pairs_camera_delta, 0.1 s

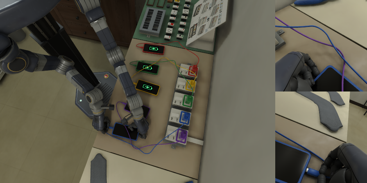R -174 216 914, 35 43 83, -31 89 -33, 0, tips 16 40 106, 19 53 109, 7 45 62, -10 43 56, -22 42 51. L -12 245 891, -36 54 76, -76 -64 10, 25, tips 20 -19 106, 16 -73 108, 6 -44 74, -10 -40 66, -21 -39 59. Base. Camera 920, -4 -36 -93

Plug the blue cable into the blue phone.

R: position x=+10 y=-2 z=+0 rotation rx=-0.1 ry=+0.1 rz=-0.7 thumb thumb_x=+5 thumb_y=+23 thumb_z=-18 index index_x=+6 index_y=-23 index_z=-19 middle middle_x=+0 middle_y=+0 middle_z=-1 ring ring_x=+0 ring_y=+0 ring_z=+0 little little_x=+0 little_y=+0 little_z=+0 | L: position x=-8 y=+3 z=+17 rotation rx=+0.8 ry=+0.2 rz=+0.2 grip=+2 thumb thumb_x=-2 thumb_y=+3 thumb_z=+0 index index_x=+0 index_y=+2 index_z=-1 middle middle_x=+0 middle_y=+0 middle_z=+0 ring ring_x=+0 ring_y=+0 ring_z=+0 little little_x=+1 little_y=+1 little_z=+0
